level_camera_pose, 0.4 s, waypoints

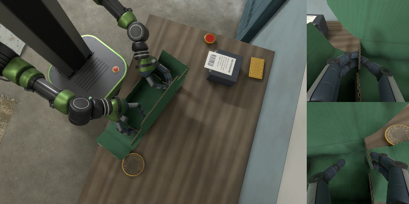R -75 872 100, 58 74 -34, -60 10 -79, 60, tips 0 -39 145, 12 37 146, -12 39 146. L 48 880 259, 70 44 -56, -62 0 -78, 0, tips 0 9 144, 12 -5 146, -12 -5 146. Base. Camera 929, -1 98 21, 100 1 0
R481718275558574466440510421060t500500500i500500500m500500500 L512720315570544444438500422000t500500500i500500500m500500500 B500500500

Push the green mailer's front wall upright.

R481717275559574466440511421059m500498500 L512722314572541444438500421000t500481490i500515493m500515493
